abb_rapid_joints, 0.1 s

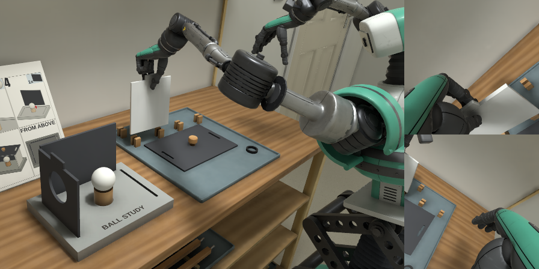R joints 140 13 -83 96 -91 97 -97, 454 77 1098, 0 0 -100, 100 0 0, 96, tips 15 -12 123, 21 106 124, 4 106 125, -13 107 122, -28 104 102. L joints -34 123 54 85 87 -63 29, 648 377 984, -1 14 -99, -100 -8 0, 0, tips 16 -38 124, 24 -53 126, 9 -53 125, -10 -42 56, -22 -42 51. Torso joints 144. Base. Camera -208 1022 1395, 61 -64 -47, -67 -73 12
T_ROB_R: MoveAbsJ [140.4,13.1,-82.8,96.5,-90.8,97.0,-96.7], vmax, fine, tool0;
T_ROB_R: g_MoveTo 96.0;
T_ROB_R: Set_thumb [14.9,-12.0,123.1];
T_ROB_R: Set_index [21.1,105.6,124.2];
T_ROB_R: Set_middle [3.9,106.3,125.3];
T_ROB_R: Set_ring [-12.6,106.7,121.6];
T_ROB_R: Set_little [-28.2,104.3,102.2];
T_ROB_L: MoveAbsJ [-33.9,123.4,54.5,84.9,86.5,-63.0,29.1], vmax, fine, tool0;
T_ROB_L: g_MoveTo 0.0;
T_ROB_L: Set_thumb [16.1,-38.1,124.3];
T_ROB_L: Set_index [24.1,-52.7,126.2];
T_ROB_L: Set_middle [9.0,-53.5,124.7];
T_ROB_L: Set_ring [-10.0,-41.9,56.0];
T_ROB_L: Set_little [-21.9,-41.6,50.9];
Set_torso [144.5];
Set_base [0.0,0.0,0.0];

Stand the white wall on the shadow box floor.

T_ROB_R: MoveAbsJ [140.4,13.0,-82.8,96.6,-90.7,97.0,-96.6], vmax, fine, tool0;
T_ROB_L: MoveAbsJ [-32.5,120.8,54.5,88.2,86.7,-63.0,26.8], vmax, fine, tool0;
T_ROB_L: Set_thumb [20.8,-68.9,109.3];
T_ROB_L: Set_index [19.9,-37.0,119.5];
T_ROB_L: Set_middle [5.2,-41.0,117.3];
T_ROB_L: Set_ring [-10.2,-41.4,56.7];
T_ROB_L: Set_little [-21.3,-41.2,51.0];
Set_base [0.0,0.1,0.0];
